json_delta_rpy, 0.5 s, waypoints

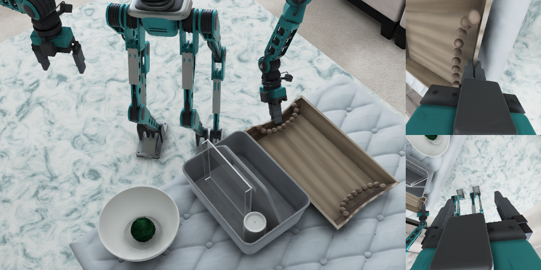R 444 -155 499, 0 0 -100, 0 -100 0, 94. L 192 436 41, 51 21 -84, -60 -60 -52, 8. Camera 1312 432 1430, -58 -14 -80, -17 98 -5

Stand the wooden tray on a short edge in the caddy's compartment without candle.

{"right": {"position": {"x": -0.2, "y": -0.2, "z": 0.0}}, "left": {"position": {"x": -20.0, "y": 3.2, "z": 195.8}, "rotation": {"roll": -21.0, "pitch": 19.9, "yaw": -3.6}, "grip": 0.00}}
